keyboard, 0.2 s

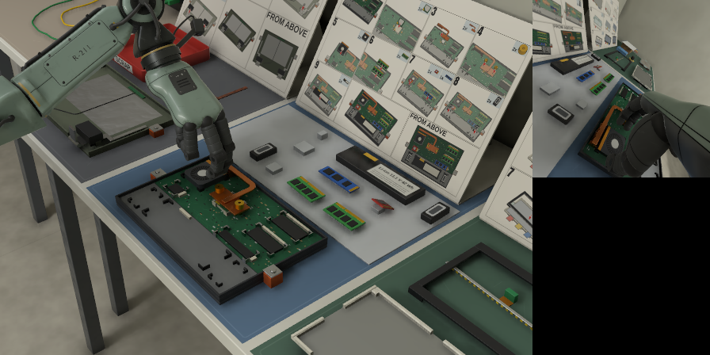R -123 738 1095, 1 100 -1, 60 -1 -80, 58, tips 20 17 149, 31 94 150, 8 94 150, -13 48 79. Base. Camera 790, -2 58 81, 100 3 0

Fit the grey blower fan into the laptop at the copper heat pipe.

> f11 x1
